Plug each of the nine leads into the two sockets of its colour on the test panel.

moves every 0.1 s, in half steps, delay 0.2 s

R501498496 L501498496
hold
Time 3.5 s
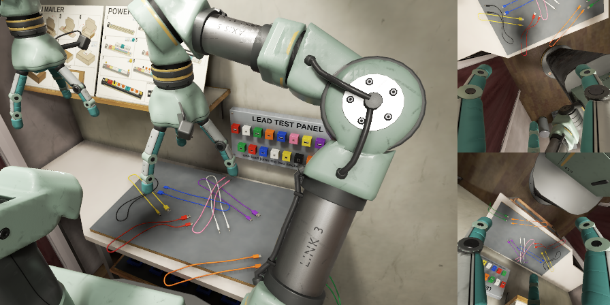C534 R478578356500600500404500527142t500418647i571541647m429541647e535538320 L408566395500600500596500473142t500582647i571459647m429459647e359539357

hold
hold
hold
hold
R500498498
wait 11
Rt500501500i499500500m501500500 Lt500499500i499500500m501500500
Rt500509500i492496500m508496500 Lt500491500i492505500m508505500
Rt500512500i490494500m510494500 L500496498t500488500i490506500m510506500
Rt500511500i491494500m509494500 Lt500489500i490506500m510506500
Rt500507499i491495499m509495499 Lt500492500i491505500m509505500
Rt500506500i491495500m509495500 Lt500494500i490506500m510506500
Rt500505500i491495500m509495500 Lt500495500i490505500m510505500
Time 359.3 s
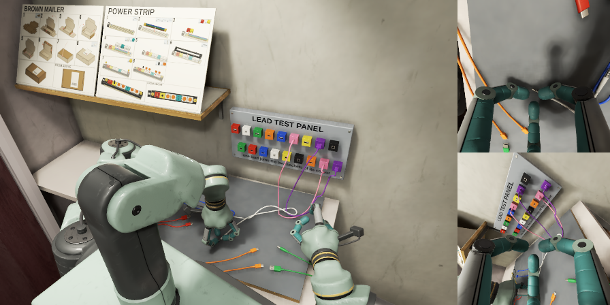C534 R548653394505512599499599488019t500482633i515509633m485508632e600643292 L483692410500600500468500595017t500517633i514492633m486492633e416620426

hold
Lt500496500i496502500m504502500
Lt500495500
Li496503500m505502500
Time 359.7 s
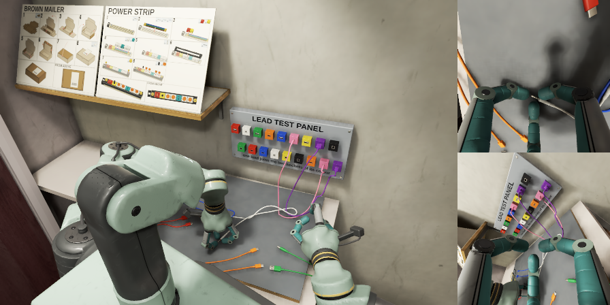C534 R548653394505512599499599488019t500482633i515509633m485508632e600643292 L482695410500600500468500595017t500517633i514492633m486492633e415622425

Lt500496500i496502500m504502500
Lt500496500i496502500m504502500
Lt500496500i496502500m504502500
Lt500496500i496502500m504502500
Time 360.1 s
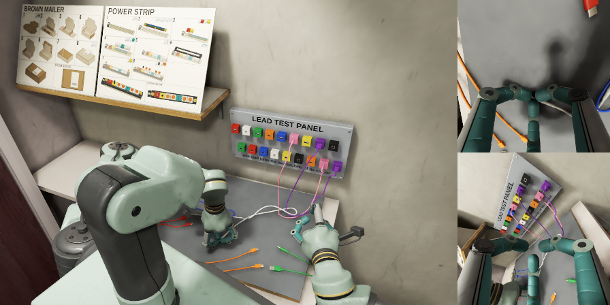C534 R548653394505512599499599488019t500482633i515509633m485508632e600643292 L483695410500600500468500595007t500511632i510494632m490494632e415622425

Lt500498501i496502501m504502501
L499504498t500499499i498501498m502501498
Lt500498498i496502497m504502497
hold
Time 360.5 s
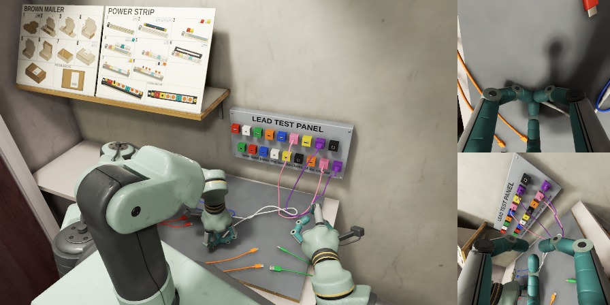C534 R548653394505512599499599488019t500482633i515509633m485508632e600643292 L483695410501600500468500595001t500508633i508496633m492496633e415622425

Li497502498m503502498
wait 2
L499500498
L499494498
L499482498500502500500
L501466496500506500500
L506446493502520499500
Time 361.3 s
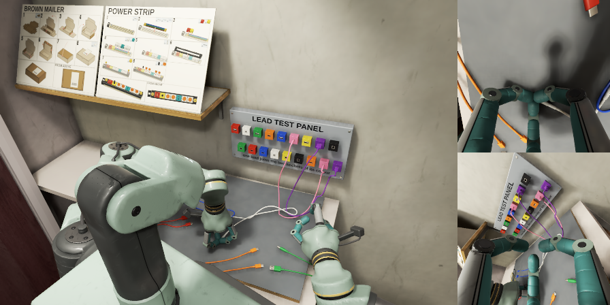C534 R548653394505512599499599488019t500482633i515509633m485508632e600643292 L483695410500600500468500595001t500508632i507496631m493495632e415622425

L510432490502538499500
L521432488502562499500
L531440491502578499500
L545452494500590498500
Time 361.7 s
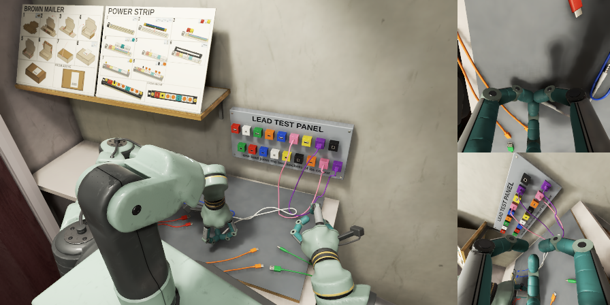C534 R548653394505512599499599488019t500482633i515509633m485508632e600643292 L483689410501600501476500597001t500508632i507496632m493495632e415619426

L553462500501594496500
L561468502501598496500
L563472502501600496500
L565472503501600496500m503503497e559460501
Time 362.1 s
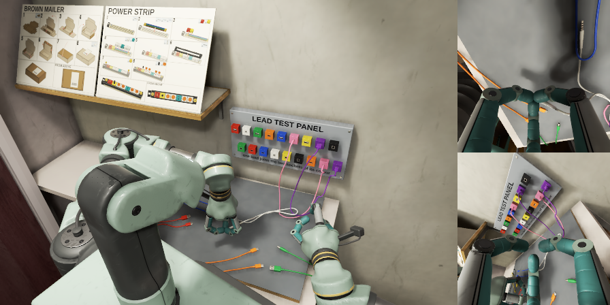C534 R548653394505512599499599488019t500482633i515509633m485508632e600643292 L489681409502600500521499598001t500508632i507496632m493496632e421612427

L565474505501600496500e560464499
L565472505499600496500
R496498499 L565472505499600496500
R486500499500496500500 L565472503499600496500
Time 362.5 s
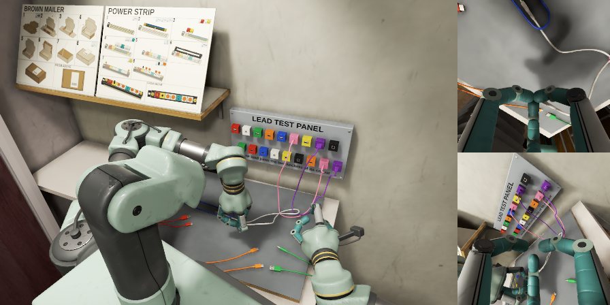C534 R548653394505512599499599488019t500482633i515509633m485508632e600643292 L500677410504600499568498573001t500508632i507496632m493496632e430606427

R473506502500494500500 L565474505499600496500
R447512506502490500500 L557476509499598496500
R426518510502486499500 L549478518497596497500
R405524513504482499500 L531484534497586497500
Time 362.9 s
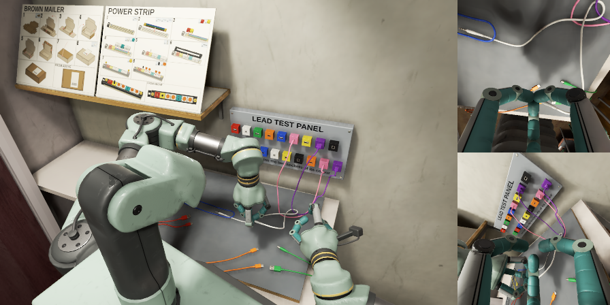C534 R547653394505512599499599488019t500482633i515509633m485508632e599644293 L509673411505600496594497533001t500508632i507496632m493496632e439601426

R394526515504478499500 L515492549499574498500
R392528516504478501500e460534558 L502498554499552498500
R398524515504480501500 L495498548500532498500
R415520511502484500500
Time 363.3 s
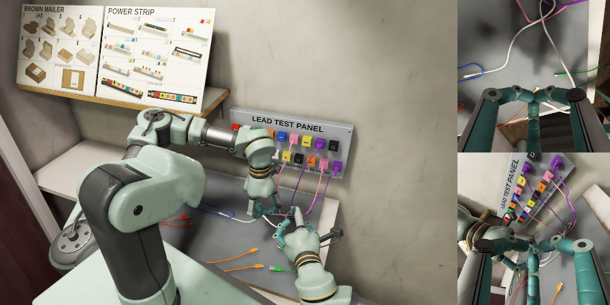C534 R536656396497511599500599489019t500482633i515509633m485508632e595649299 L516670414503600492598496483001t500508632i507496632m493496632e446598425

R439514508502488500500 L495498513
R465506502
R484502500
hold
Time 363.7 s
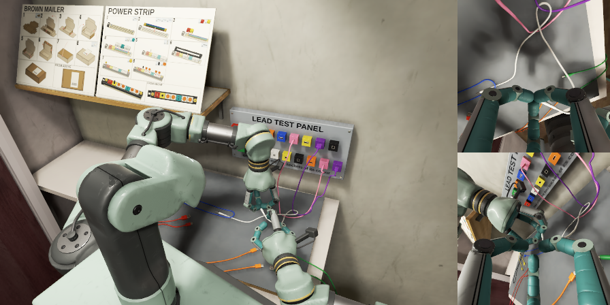C534 R519661399486509599501600491019t500482633i515509633m485508632e589654307 L516671422502600491594495465001t500508632i507496632m493496632e446598425

hold
hold
R500498502500498492500
R501498506497496485500
R501500515496494472500
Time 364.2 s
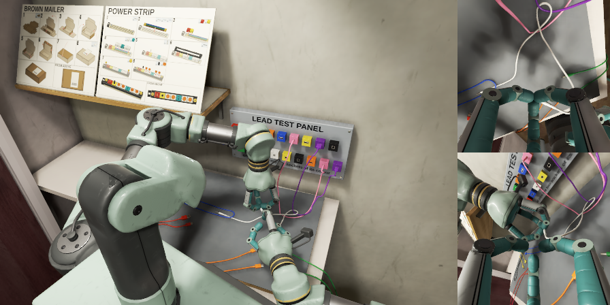C534 R517661399484508598501600492019t500482633i515509633m485508632e588655308 L516671422502600492594495465001t500508632i507496632m493496632e446598425

R501500521496492466500
R503502523495492460500
R502502525495492458500
R501506529496492464500
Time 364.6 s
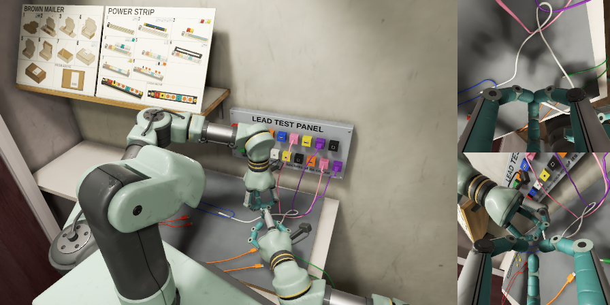C534 R517662401483512598513599490019t500482633i515509633m485508632e589650311 L516671422502600492594495465001t500508632i507496632m493496632e446598425

R499510531497494470500
R498514534
R497518538
R497520540
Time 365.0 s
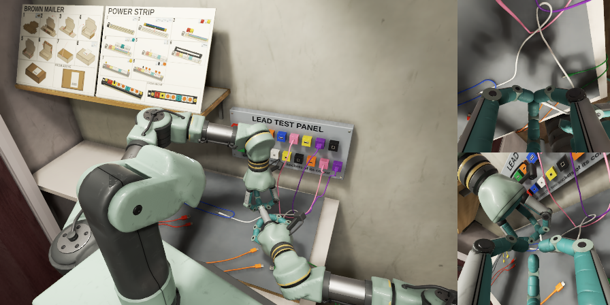C534 R518663406482517597533594489019t500482633i515509633m485508632e590642317 L516671422502600492594495465001t500508632i507496632m493496632e446598425

R497520538
R497518532
R498514526
R498510518
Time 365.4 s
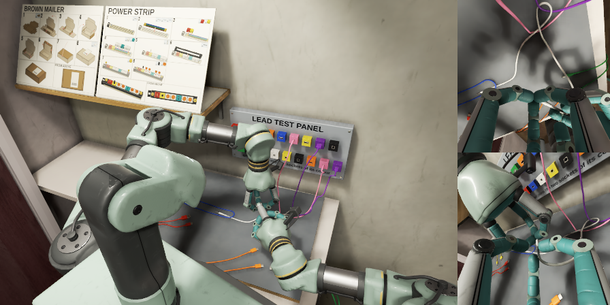C534 R517666412482519597537592489019t500482633i515509633m485508632e587641321 L516671422502600492594495465001t500508632i507496632m493496632e445598425

R497506512 L500496498
R499504506
hold
hold
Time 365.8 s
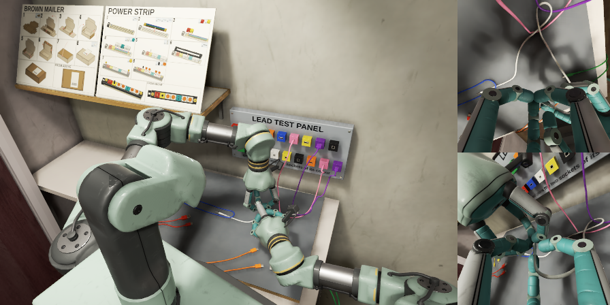C534 R517669416482519597537592489019t500482633i515509633m485508632e585642323 L516671422502600492594495465001t500508632i507496632m493496632e445598425

Rt500505500i496498500m503498500
Rm504498500
Rt500505500i496497500m504498500 L499498498
Rt500505500i496497500m504498500
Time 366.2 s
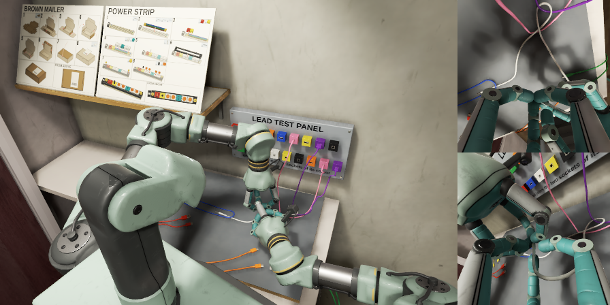C534 R517669417482519597537592489017t500484633i514508633m486508632e585643323 L516671422502600492594495465001t500508632i507496632m493496632e446598425

Rt500504500i496497500m504498500
Rt500499500i498499500m504498500
Ri500500499m504498500 Lm502503498
Rt500507496i492495494m507496495
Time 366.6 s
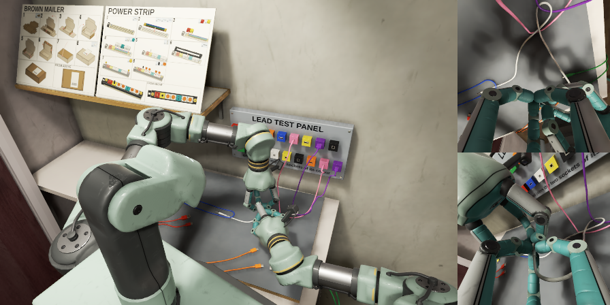C534 R517669417482519597537592489006t500490633i510505633m490505632e585643323 L516671422502600492594495465001t500508632i507496631m493496632e446598425

Rt500513492i485491487m513493488
Rt500513492i484492487m513493488 Lt500497498i497502498m503503498
Rt500511493i485492488
hold
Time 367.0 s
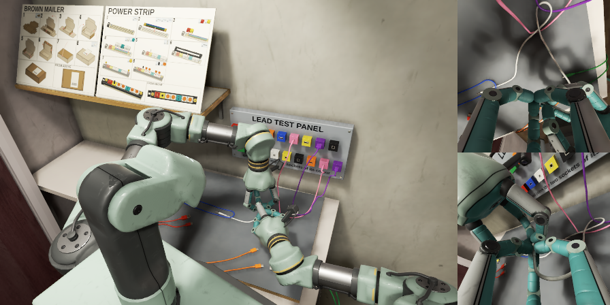C534 R517669417482519597537592489003t500490632i509505632m493504632e585643323 L516671422502600492594495465000t500508632i507496631m493496632e445598425

Rm513492488
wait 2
Lt500498499i498501499m502502499
Lt500500499i499500500m501500500
Lt500502500i501499500m499499500
Lt500503500i503498500m497498500
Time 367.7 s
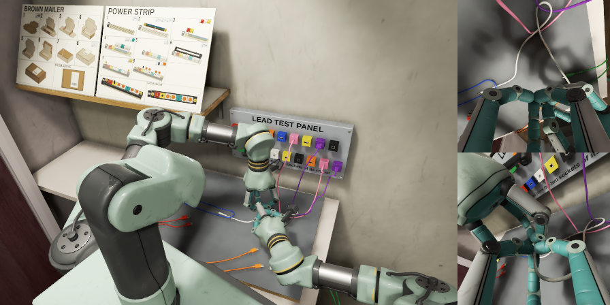C534 R517669417482519597537592489003t500491632i509505632m493505632e585643323 L516671422502600492594495465000t500508632i507496632m493496632e446598425

R499496498 Lt500504500i504498500m496498500
Lt500507500i506497500m494496500
Lm495497500
Li504498501
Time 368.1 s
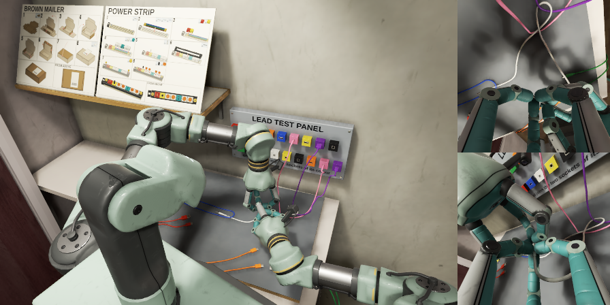C534 R517669417482519597537592489003t500491632i508505632m493505632e585643323 L516671422502600492594495465006t500511632i509495632m490495632e445598425

hold
Li501499501
L500494500
L499488506
L491480512
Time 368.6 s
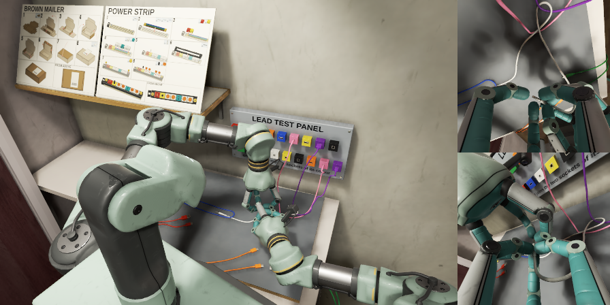C534 R517669417482519597537592489003t500491632i508505632m493505632e585643323 L516671422502600492594495465017t500517632i515492632m486492632e445598425

L479472522
R500496500500502500500i485493488m514493488 L452468530
R499492504501508502500 L420468535
R497486514502518509500 L388474532502502500500
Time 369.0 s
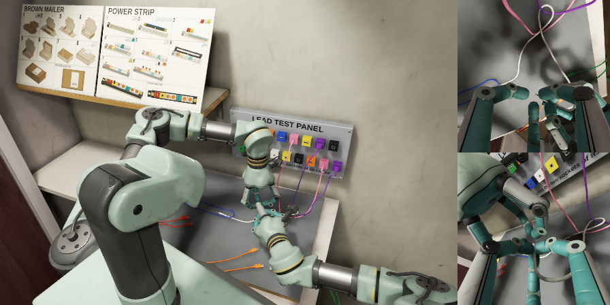C534 R517669417482519597537592489003t500491632i508505632m493505632e585642323 L515669424502600492594495465018t500517632i515492633m485492632e444597425

R495478523505528515500 L360480521505502503500
R491468537509540523500 L343486511507500504500
R492462545512550527500 L333488502509500504500
R492458552516558530500t500510492i484492487m515492487 L346490499510500502500
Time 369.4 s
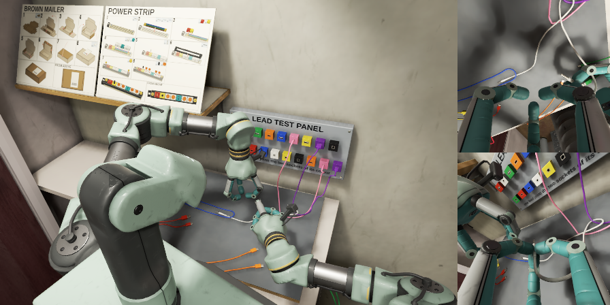C534 R517668419488517598533594487003t500491632i508506632m492505632e582645325 L500664429502600493593496464018t500517632i515492633m485492632e429594426

R494456554518560531500t500512491i482491485m517491485e375574553 L372492495510500502500
R497458557518558529500t500513489i481489482m518490482 L411494494507500504500
R506462561517550524500t500514489i480488482m519490482 L452496495
R517470570514540518500
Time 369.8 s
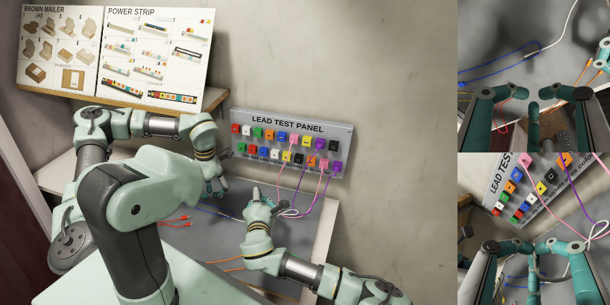C534 R516662427514511598514598487003t500491632i508506632m492505632e567658331 L475663430501600498593498464018t500517632i515492633m485492632e406594422

R529476581509526512500t500512490i482489484m517491484
R535482588506516508500t500510493i485491488m514493488
R540486593
R539490587t500511492i484490486m516492486
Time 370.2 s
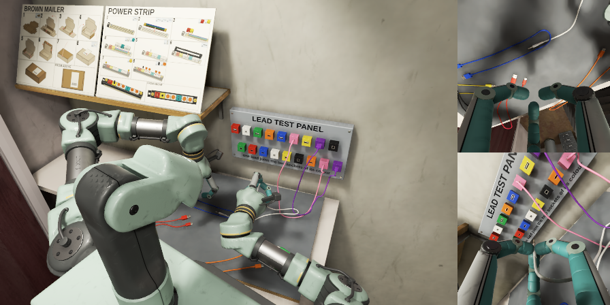C534 R518657437535506593501600493002t500491632i508506632m492505632e551661339 L469663430500600500593500464018t500517632i515492633m485492632e400594420

R536492574t500513490i482489483m518491484
R529494554t500514489i480488481m519490482
R519494535
R510496519t500511492i484490486m515492487
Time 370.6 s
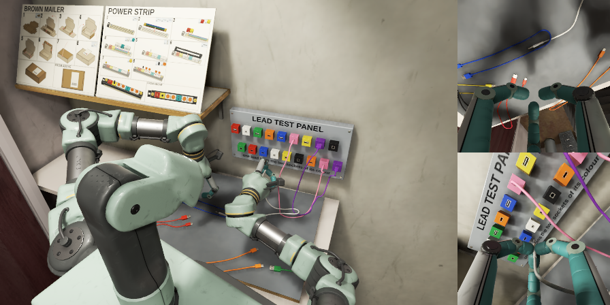C534 R525655453540505592498600495002t500491632i508506633m493505632e547654345 L469663430499600500593501464018t500517632i515492633m485492632e400594420

Ri485490487m514491488
hold
hold
hold
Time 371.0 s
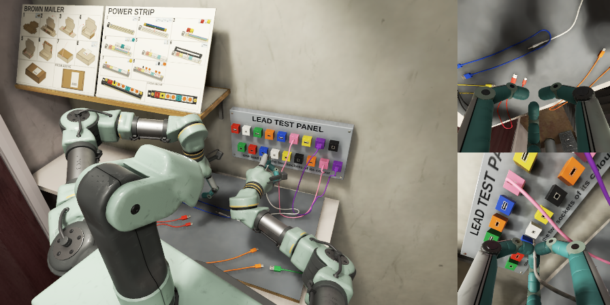C534 R527655458540505592498600495003t500491632i508506633m493505632e546651348 L469663430499600500593501464018t500517632i515492633m485492632e400594420

hold
R501496496
R501496494
hold
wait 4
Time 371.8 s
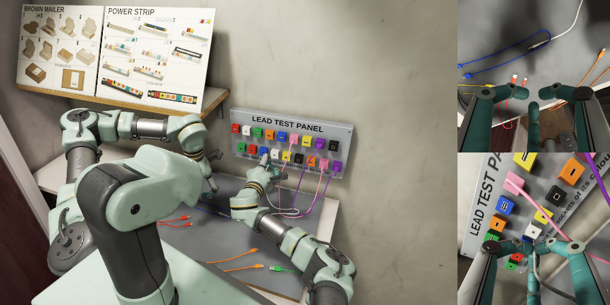C534 R527655458540505592498600495002t500491632i508506633m492505632e547651347 L469663430499600500593500464018t500517632i515492633m485492632e400594420

R505496503
R509496512
R515494522502500499500
R516496526
R515496526
R512496521
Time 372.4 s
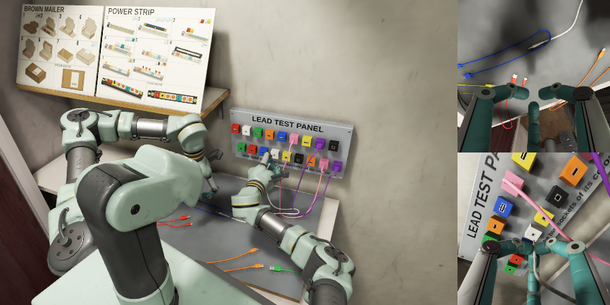C534 R528655460540505592498600495002t500491632i508506633m492505632e546649348 L469663430499600500593500464018t500517632i515492633m485492632e400594420

R510494519
R512496517
R512496519
R513496522t500513491i483489485m516491486
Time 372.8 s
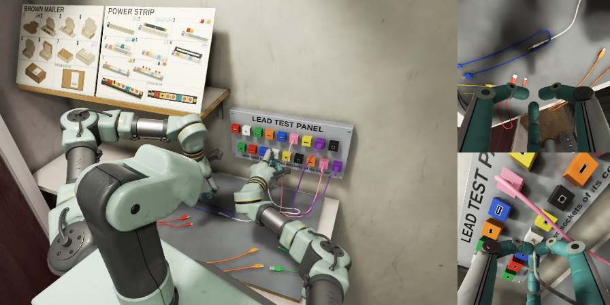C534 R530655464540504592499600496002t500491632i508506632m492505632e544647350 L469663430499600500593500464018t500517632i515492633m485492632e400594420

R515496526t500514490i482488483m517490484
R515498524t500515488i480487481m519489482
R515498522
hold
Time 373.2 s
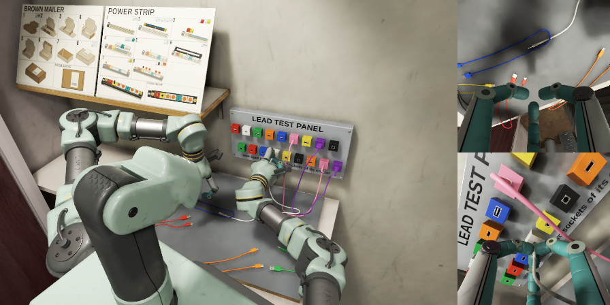C534 R531655466540504592499600496003t500491632i508506632m492505632e542645351 L469663429499600500593500464018t500517632i515492633m485492632e401594420

R509498512t500515489
R508498510
R507498506
R506498501e503490503
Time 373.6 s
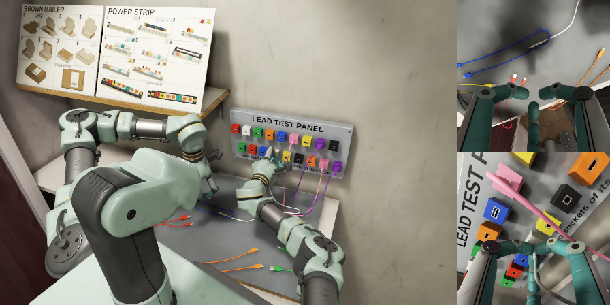C534 R532655467540504592499600496003t500492631i508506632m492505631e541645352 L469663429499600500593500464018t500517632i515492633m485492632e401594420

R504498501
hold
hold
hold
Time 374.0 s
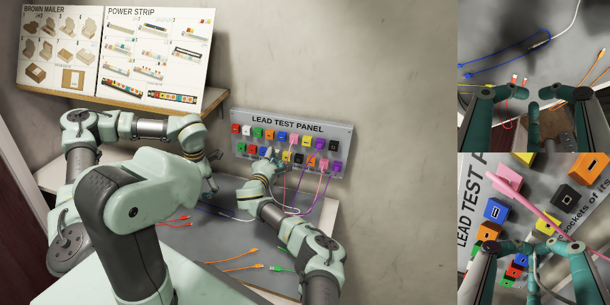C534 R532655467540504592499600496003t500492632i508506632m492505632e542644352 L469663430499600500593501464018t500517632i515492633m485492632e401594421

hold
R504498501t500509492i486490487m513492488
Rt500499498i498497496m502498497
Rt500491501i507502500m493503501
R501496494t500491502i508504501m492505502
R497494485t500492502i509504502m491505502
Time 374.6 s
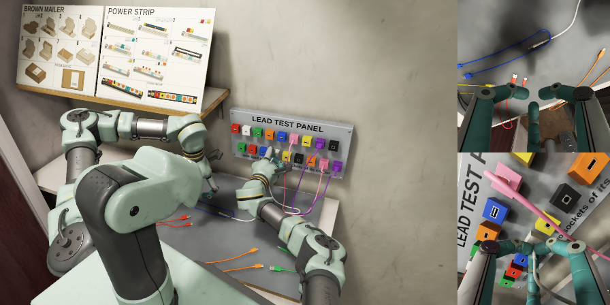C534 R532655468540504592499600496004t500490631i508505631m492504630e542644352 L469663430499600500593500464018t500517632i515492633m485492632e401594420

R487492468502500499500t500497501i504502501m496503501
R480488452504502499500i501501500m499501500
R470484434507504497500t500501500i499500500
R464480418507504497500
